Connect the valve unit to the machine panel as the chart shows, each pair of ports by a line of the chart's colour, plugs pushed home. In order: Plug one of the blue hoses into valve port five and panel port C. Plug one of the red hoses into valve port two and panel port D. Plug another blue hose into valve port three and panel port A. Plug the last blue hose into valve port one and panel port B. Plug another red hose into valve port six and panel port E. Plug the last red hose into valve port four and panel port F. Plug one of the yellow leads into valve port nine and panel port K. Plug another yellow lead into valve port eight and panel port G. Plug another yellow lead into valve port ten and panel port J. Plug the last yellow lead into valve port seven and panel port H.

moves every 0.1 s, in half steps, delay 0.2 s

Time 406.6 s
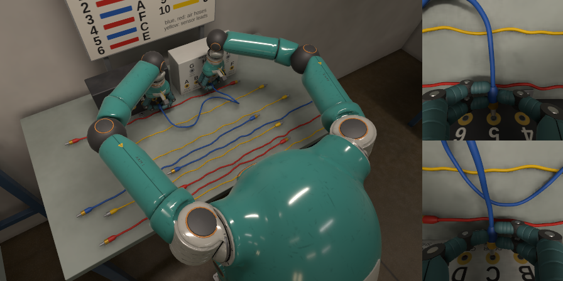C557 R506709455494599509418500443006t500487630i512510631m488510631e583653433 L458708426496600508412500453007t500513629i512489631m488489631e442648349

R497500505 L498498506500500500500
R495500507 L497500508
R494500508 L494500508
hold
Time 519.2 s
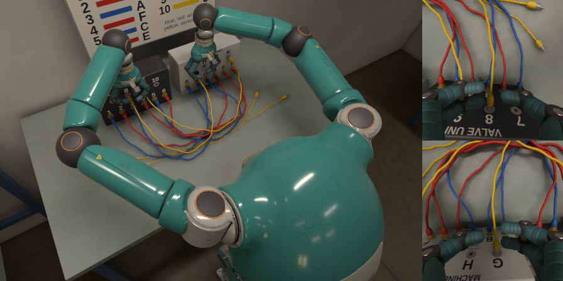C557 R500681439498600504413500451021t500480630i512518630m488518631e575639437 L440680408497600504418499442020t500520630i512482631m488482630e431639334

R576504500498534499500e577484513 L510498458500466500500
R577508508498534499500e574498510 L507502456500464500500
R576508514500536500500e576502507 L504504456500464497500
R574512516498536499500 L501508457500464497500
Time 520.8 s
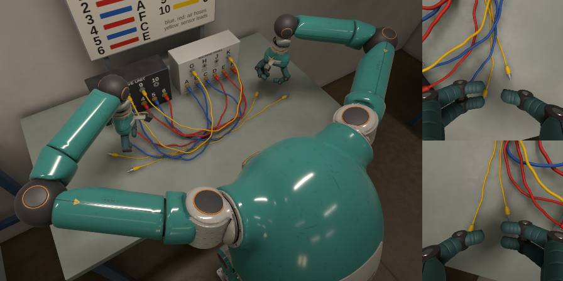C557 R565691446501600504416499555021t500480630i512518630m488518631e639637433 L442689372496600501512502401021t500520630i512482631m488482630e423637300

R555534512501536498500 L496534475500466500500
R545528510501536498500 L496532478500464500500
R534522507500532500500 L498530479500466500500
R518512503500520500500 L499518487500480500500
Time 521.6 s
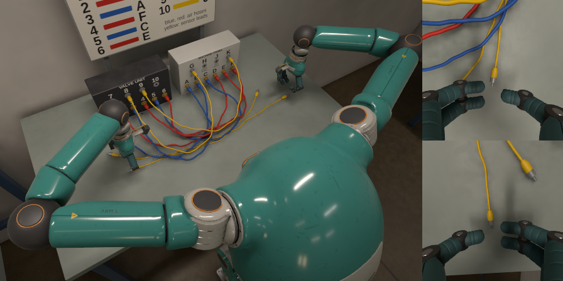C557 R583702450502600503447498585021t500480630i512518630m488518631e653635424 L441701363496600500552502415021t500520630i512482631m488482630e424638291

R502556497500494500500 L506556502502514501500e496510502
R501552498500494500500 L506552502503512500500
R501546498500494500500 L504544501502510501500
R501536498 L501536498502506501500
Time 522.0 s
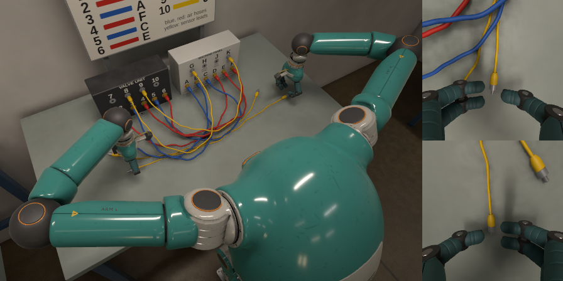C557 R584710449502600503444499583021t500480630i512518630m488518631e653637424 L442709363495600501546503411021t500520630i512482631m488482630e423640292

R501528498 L501528498
R500520500 L500522500500502500500
R499512502
L500508500
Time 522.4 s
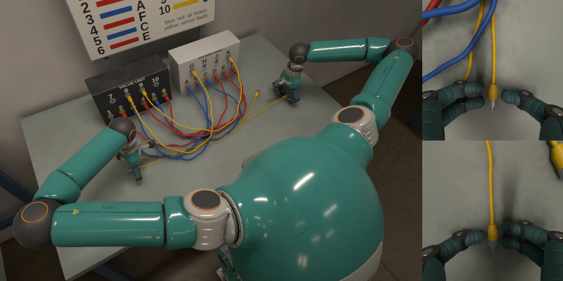C557 R584719449502600503442499581021t500480630i512518630m488518631e652640425 L442718363495600502542504409021t500520630i512482631m488482630e423643293

Rt500500501i500500501 Lt500500501
R500506500
hold
Rt500500502i500501502
Re504514501 Lt500501502i500500501
Re507524500
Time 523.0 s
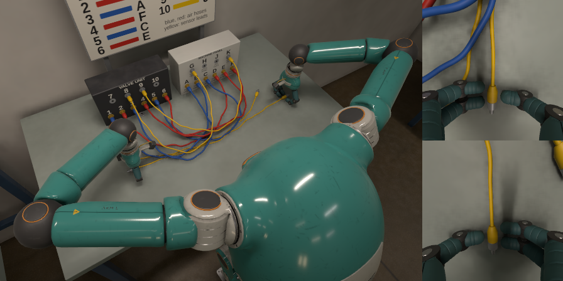C557 R584719449502600503442498581020t500481629i512518630m488518630e652640426 L443718363495600502541504409020t500519628i512482630m488482630e423643293

Re506526502
Ri500501502e504528501 Lt500501503e500502500
Re506530499 Li500499502
R500508500501498498500e506532499
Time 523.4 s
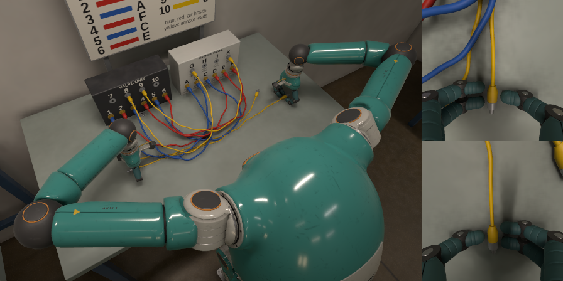C557 R584719449502600503442498581020t500481629i512518630m488518630e653644426 L443718363495600502541504409020t500519628i512482630m488482630e423643293

Re506536499 Lt500501503
Rt500499502i500501502e503538500 L499508502
Re500544500
Re501548498
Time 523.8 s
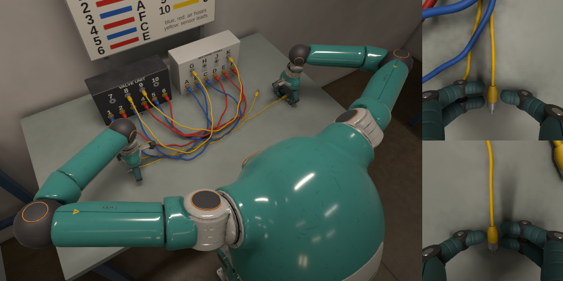C557 R584719449502600504442498581020t500481629i512518630m488518630e654650425 L443718363495600502541504409020t500519629i512482631m488482630e423643293

Rt500504501i500495501m500495500e502544497 Lt500496501i500505500m500504500
R500508500498502499500t500504500i500495500 Lt500496500
Rt500504500i500495500 Li500505500m500504500
Rt500503500i500495500m500495500 Lt500497500i500505500m500505500
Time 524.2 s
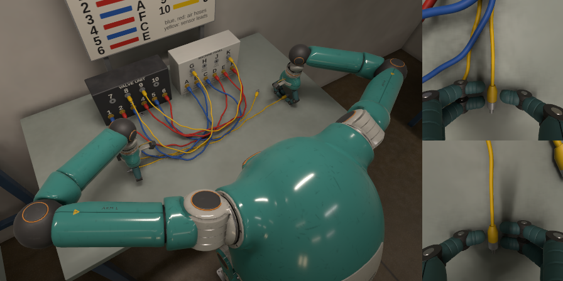C557 R584719449502600504442498581016t500483629i512516630m488516630e654659425 L443718363495600502541504409016t500517629i512484631m488484630e423643293

Rt500498501 Lt500498501i500505501
R501506498500500500500t500499500i500500501m500499500 Lt500503501i500500501m500500501
Rt500503498i500498499m500497498 Lt500499499i500501499m500502499
Rt500508495i500495497m500494496 Lt500494496i500504497m500505496
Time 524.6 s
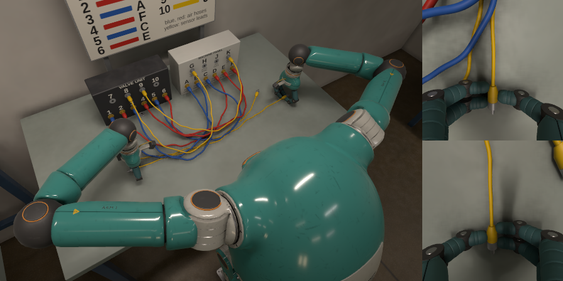C557 R583719449502600504442498582010t500485629i512512630m488512631e654659425 L443718363495600502541504409010t500515629i512488630m488487631e423643293

Rt500510495i500493497m500493496 Lt500490495i500507496m500508495
Lt500491496m500507496
R502500497t500509496i500492498m500492497 L501500496i500508498m500508497
R505490489 L505490486
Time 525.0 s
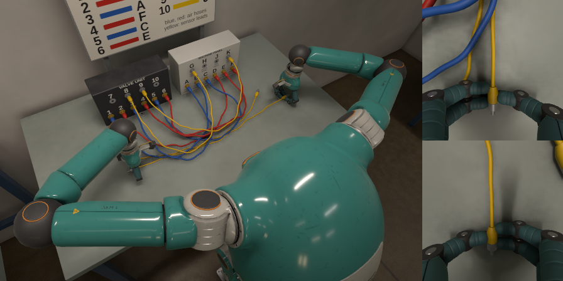C557 R584720449502600504442498582008t500487627i512511629m488512629e654659425 L443718363495600502541504409008t500513627i512489629m488488629e423643293

R508478474i500492497m500491496 L508480474t500492496i500508497m500509496
R510474458500498500500t500510495i500491496m500491496 L508474457498498499500t500490496i500509496m500509496
R508480440500496500500 L506478436498496499500
R505486420 L504486417
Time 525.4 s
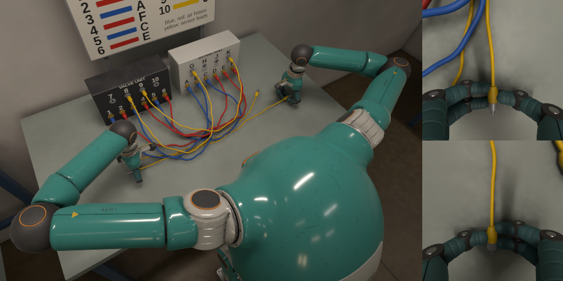C557 R585717445502600503442498582007t500487628i512511630m488511630e656657424 L444716359495600502541504409007t500513628i512489630m488489630e423641290

R503486416500498500500 L504488412498498499500
R502478428498496499500 L501478425498498499500
R501470440e504490498 L499470438498498499500
R501456454498498499500e502518501 L499456453498498499500
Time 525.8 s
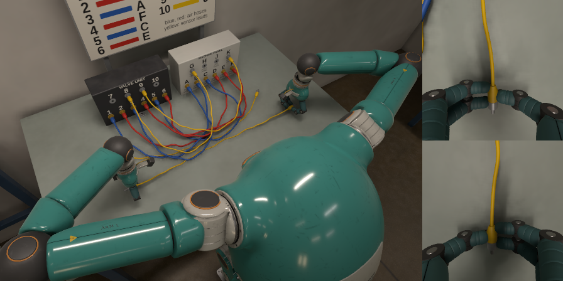C557 R586713428501600504440498580007t500487629i512510630m488511630e660649420 L445712341495600501543503410007t500513629i512489631m488489630e428633274

R501434474e500506503 L500434473498498499500
R500422490500492500500 L499418492498506499500
R493420507500478500500 L493414510498522499500
R482430515497466500500 L492424529498534499500
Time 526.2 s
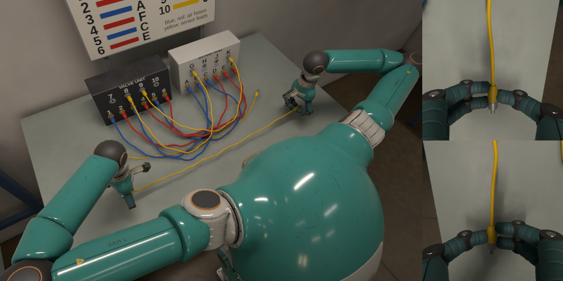C557 R586700420502600504439498579007t500487629i512510630m488511630e660648420 L445699333496600501544503410007t500513629i512489631m488489630e437625261

R474438523497464500500e465500532 L496432551498536499500
R464448531498464499500e452500540 L501446567498536499500
R450460536498464499500e439508548 L508464582500538500500
R442476537498464499500e436506545 L511484589500538500500
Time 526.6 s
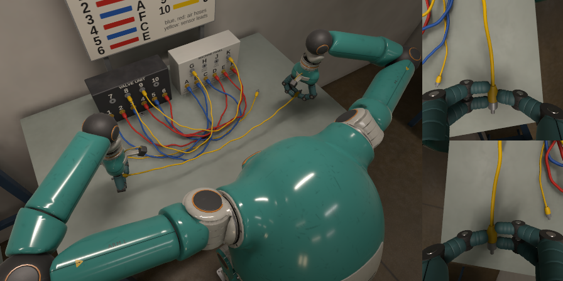C557 R582685424501600504421498562007t500487629i512510630m488511630e656645423 L444683341497600501520502402007t500513629i512489631m488489630e435625265

R437488541500464500500e435504540 L514496591500536500500
R436498543499462502500e440500533 L519506592500538500500e477522606
R435504540499464502500e444496527 L519508592500538500500
R435506537500464500500e444492524 L521508591500536500500
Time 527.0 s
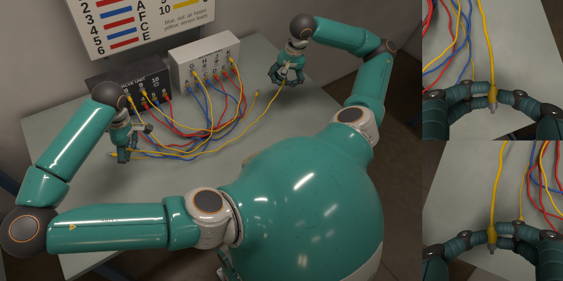C557 R569680432501600503407499537007t500487629i512510630m488511630e641646433 L447679360497600501492501400007t500513629i512489631m488489630e425632287

R433508536500464500500e445484520 L524508588500536500500
R433510533499464502500e444484517 L526510587500538500500t500490494i500510494
R431508532500464503500e441484514 L532508586502538501500
R429508528502462501500 L538510585502538501500
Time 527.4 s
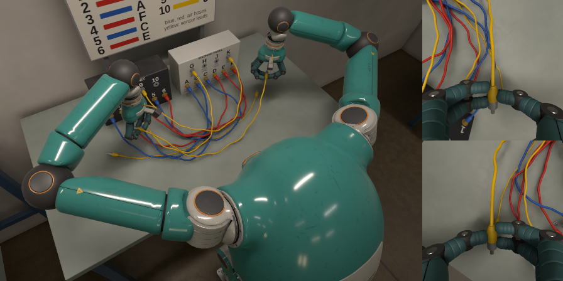C557 R554682441500600502400500510007t500487629i512510630m488511630e628644439 L452681380498600501464500407007t500513629i512489631m488489630e424636309

R428506522502462501500 L542506583502536501500
R427512520499464502500e434508510 L543510582500536500500
R429512521499464502500e438494505 L542512583501538498500
R433516526502464501500i500491494e440494502 L534516583501538498500
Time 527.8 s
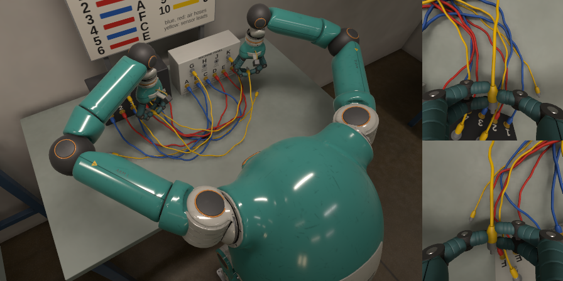C557 R538684446500600502402500481007t500487629i512510630m488511630e613643442 L460683399498600501439500421007t500513629i512489630m488489630e429639330

R438524532502464501500 L521524581502536501500
R449530537500466500500 L504530574502534501500
R462530544502468501500 L483530562502532501500
R472522544502476501500 L474522548502524501500
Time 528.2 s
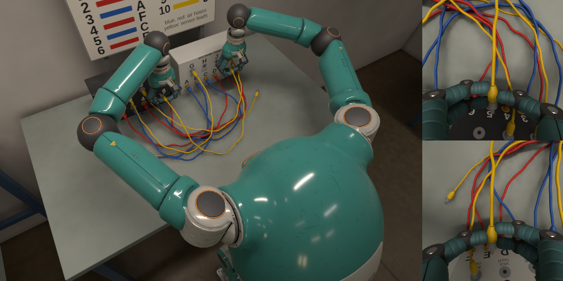C557 R524688453499600501411500455007t500487629i512510630m488511630e599644443 L466687417499600501419500442007t500513629i512489630m488489630e438642347

R477512535 L476512537
R483504524 L484504526
hold
L499500502
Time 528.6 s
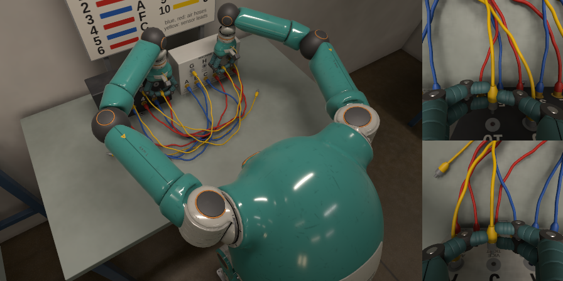C557 R517692461499600502418500443007t500487629i512510630m488511630e591646442 L461691427499600502412500453007t500513629i512489630m488489630e444645355

hold
R502500501
R498500503502500501500 L498500503502500501500
R493498507505502503500 L493498510503498502500
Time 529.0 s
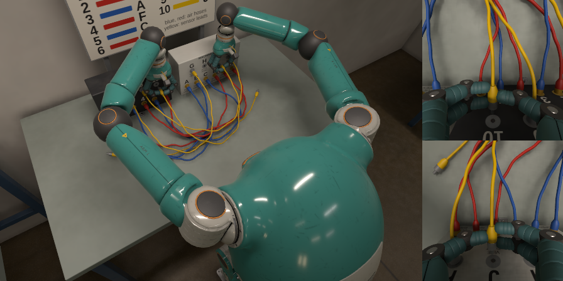C557 R517692462499600502418500443007t500487629i512510630m488511630e590646442 L461691428499600502412500453007t500513629i512489630m488489630e444645355

R490498510507504505500 L492496511506496502500
R494498508 L496498509
R497500505 L497500508
R495500507 L497500508
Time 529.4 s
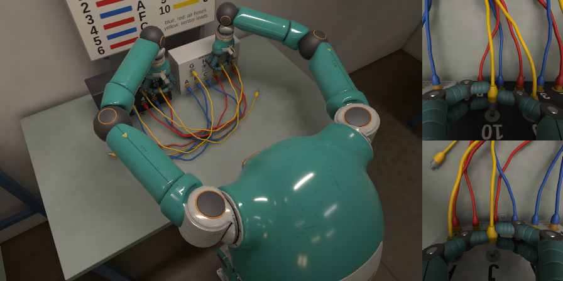C557 R516692464497600505417500444007t500487629i512510630m488511630e590646442 L460691430497600505412500452007t500513629i512489630m488489630e445645355

R497500508 L497500505
R498500506 L497500505
R498500506 L495500507
hold
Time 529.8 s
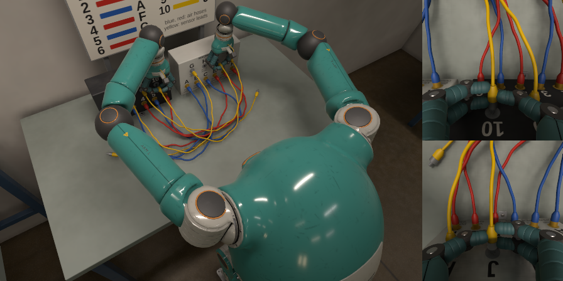C557 R515692465497600505417500444007t500487629i512510629m488511630e588646442 L459691431498600505412500452007t500513629i512489630m488488630e445645356

hold
R498502506500502500500
Rt500515490i500487493m500487493 L495500504500500500500t500485490i500514492m500513493
R495502511t500518488i500485491m500485491 L491500509t500483488i500516490m500515491
R492502514t500518488m500484491 L490502515t500482487i500517490m500516491
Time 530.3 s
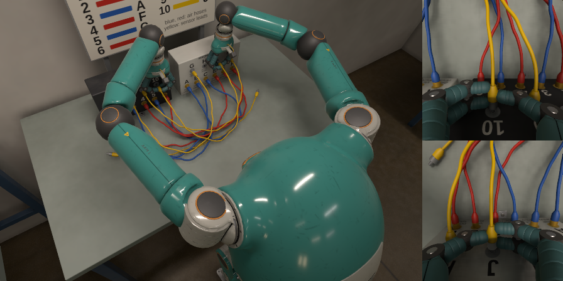C557 R515692465497600505417500445007t500487629i512510629m488511630e588646442 L459691431497600505412500452007t500513629i512489630m488489630e446645357

R492502519i500484491 L488502516m500517490
R491502520 L486502520
hold
hold
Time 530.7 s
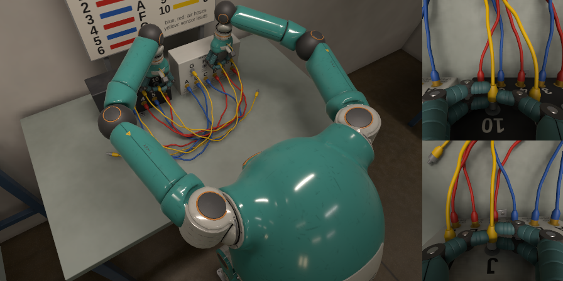C557 R514692466497600505417500445006t500487629i512510630m488511630e586646441 L459691432498600505412500452006t500512629i512490630m488489630e447645358

hold
R498504506t500514491i500488493m500488493 L495504504500500500500
R502504501t500505497i500495498m500495498 L498504499t500487491i500511493m500511493
R502504501t500499500i500501500m500501500 L498504499t500496498i500502498m500502498
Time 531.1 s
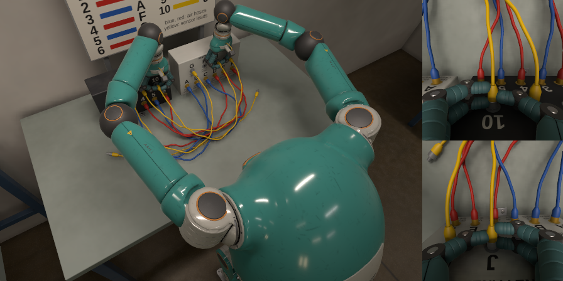C557 R513692467497600505417500445006t500487629i512510630m488511630e586646441 L458691433498600505412500452006t500512629i512490630m488489630e447645358

R502502501t500498500i500502500m500502500 L498502499t500504501i500495500m500496500
R502502501t500497500i500503500m500503500 Lt500505501i500495500m500495500
R503498500t500500499i500500499m500499500 L501498498t500505501i500495500m500496500
R505482493t500495500i500505500m500505500 L506480492t500505501i500494501m500494500
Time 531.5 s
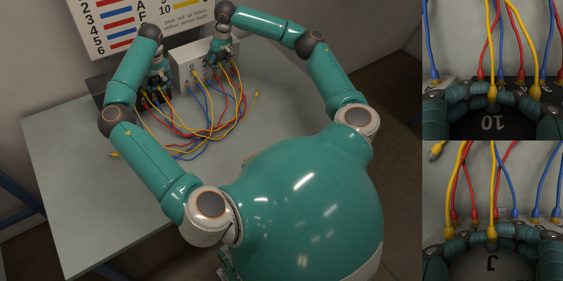C557 R514692467497600506417500445010t500485629i512512630m488513631e587646441 L458691433497600505412500452008t500513629i512488630m488487631e446645358

R509464487t500497500i500506500m500505499 L511460481t500503500i500497500m500497500e493474490
R519456469500502500500t500497501i500505501m500505500 L523452460500496500500e482470477
R528456454500506500500e535474503 L532452437500488500500e469476464
R534468448498516499500 L523468416498478499500e458486448
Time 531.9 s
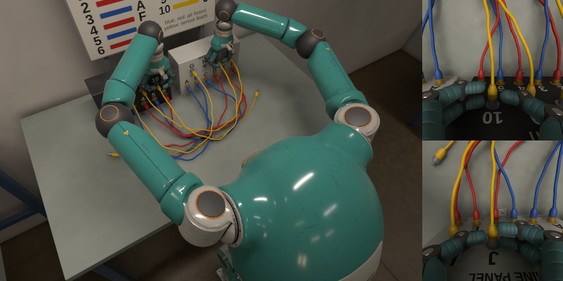C557 R515688465497600506416500445017t500482629i512516630m488516631e588644441 L459687431498600505412500452020t500519630i512482631m488482631e446642356

R537480451497528500500 L501482405498470499500
R544498458497534500500 L467500408498466499500
R552512471498534499500 L437510419500466497500
R556526483498534499500 L420518426500466497500
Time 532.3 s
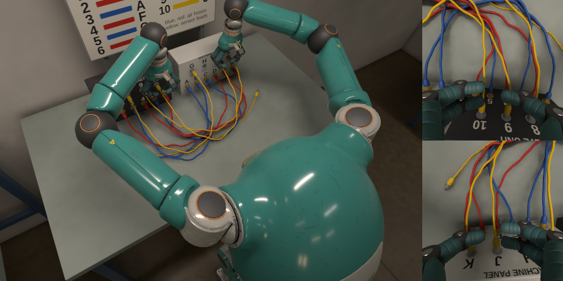C557 R522681455497600506410500456021t500481629i512518631m488519631e597641442 L463679414497600505420500440020t500519629i512482630m488482631e437639345

R555532495498532499500 L414520434498466499500
R555536502497532500500 L413526436498466499500e473498417
R554538506497534500500 L416532438498466499500
R552540510498534499500 L418542439498466499500
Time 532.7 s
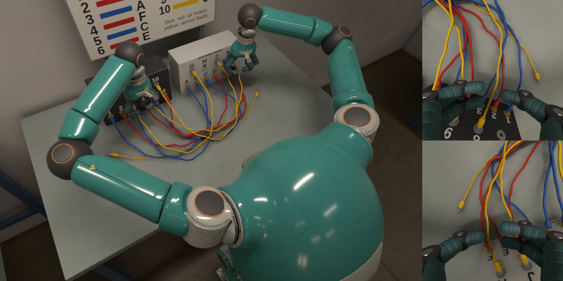C557 R534686450498600506402499480021t500481630i512518631m488519631e609643442 L447683397496600504439501421020t500520629i512482630m488482631e427640326

R551542511498532499500 L423550443500466497500
R548540512499534502500 L433552453500466500500
R545536510499534502500 L448548463500466500500
R539530508500532500500 L464538472500466500500
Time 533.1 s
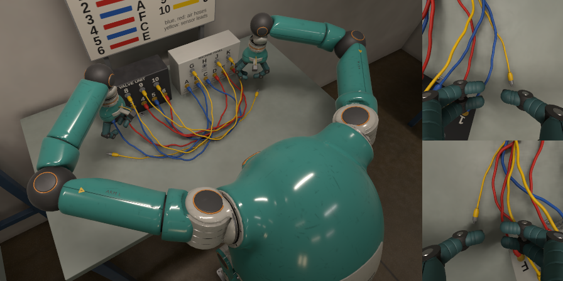C557 R546695452499600504400499506021t500481630i512518631m488519631e621645441 L429692384497600503461501408021t500520629i512482630m488482631e423642309

R529522508500530500500 L473528479500470500500
R517512504500520500500 L485516490500482500500
hold
L500500500
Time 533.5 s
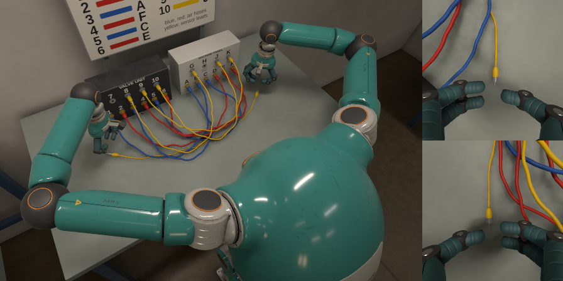C557 R554701454499600504405498531021t500481630i512518631m488519631e629647439 L420700377497600502486502401021t500520629i512482630m488482631e422643301

L500500500500500500500
R500504500 L500504500
R500524497499498502500e503504500 L506522499506502499500
R501546496500498503500e508512499 L511544498510506500500
R502552494502498504500e510516497 L511552498510508500500
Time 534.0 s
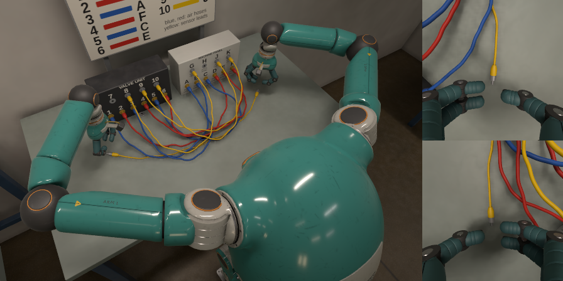C557 R555702454500600504406498533021t500481630i512518631m488519631e629647438 L420701377497600502488502401021t500520629i512482630m488482631e422644301

R502552494 L508552499511508498500
R501546496500498503500 L506546499508506499500
R500540497 L504540498506504499500
R500528500502500501500 L500526500
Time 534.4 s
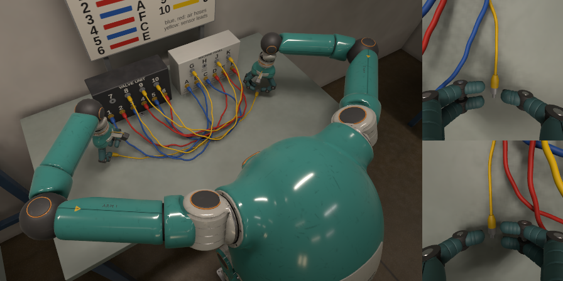C557 R555713453497600505405496532021t500481630i512518631m488519631e631650438 L422711377498599510483509402021t500520629i512482630m488482631e422646297

R500522500 L500520500
L500512500
R500508500
Rt500499501 L502508501t500501502
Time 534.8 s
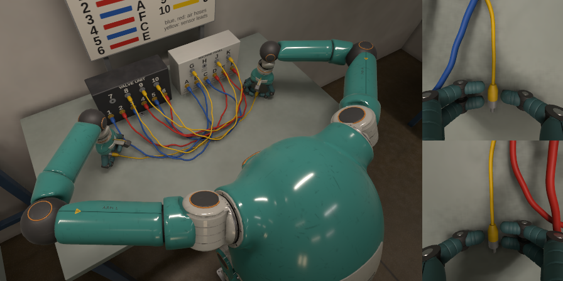C557 R555719453496600505405495531020t500481629i512518631m488519631e631653438 L422718377498599513482512402020t500519628i512482630m488482631e422648296

hold
Rt500499502 L502506501501500498500t500497503i500504500m500504500
R498504499i500501501 Lt500497502i500505500m500505500
R498500499 L502506501501498498500t500497502m500505500
Re500514500 Lt500498502i500505500m500505500
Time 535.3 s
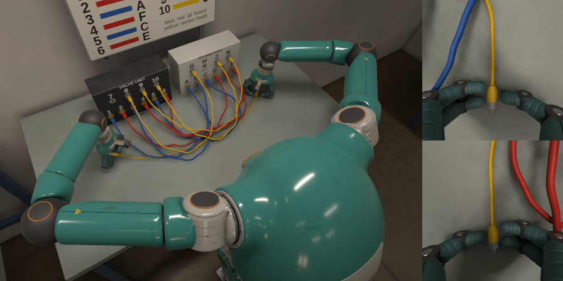C557 R555719453496600505405495531020t500481628i512518630m488519631e631653438 L422718376498599513482512402018t500518628i512482630m488482631e422648296

Rt500498502e504532498 Li500505500m500505500
Re502542497 Lt500503502i500501500m500501500
R500502500e500542497 Lt500499499i500502498m500503498
Re498546496 Lt500494496i500505496m500506496
